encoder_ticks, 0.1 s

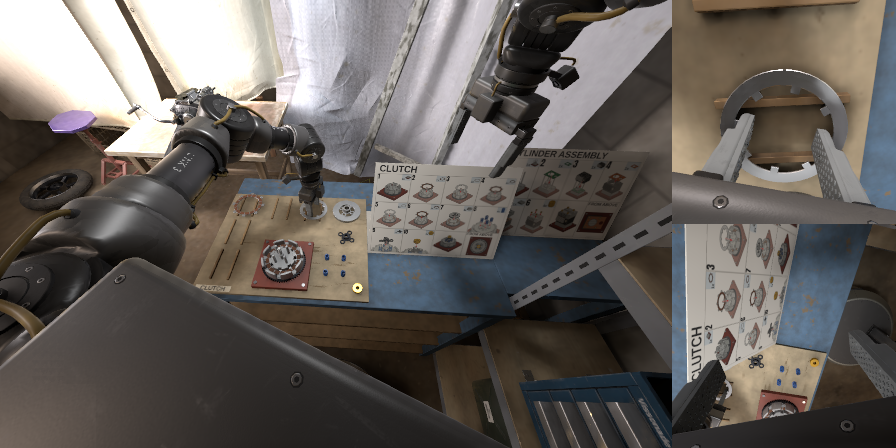R joints 134 -5 -139 73 -49 56 -145, 591 -66 402, 0 0 -100, -71 -70 0, 110. L joints 87 27 -124 62 -57 13 44, 615 346 30, 0 0 -100, 100 8 0, 52. Torso joints 782. Base. Head 24 52. Camera 119 31 671, 56 25 -79, 41 -91 0
3574,1986,466,2881,1488,2690,401,110,3036,2359,639,2755,1401,2198,2548,52,782,0,0,2048,2321,2639

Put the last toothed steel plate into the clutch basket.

3575,1987,467,2884,1488,2688,402,110,3061,2370,646,2782,1381,2196,2554,55,782,0,0,2048,2321,2639
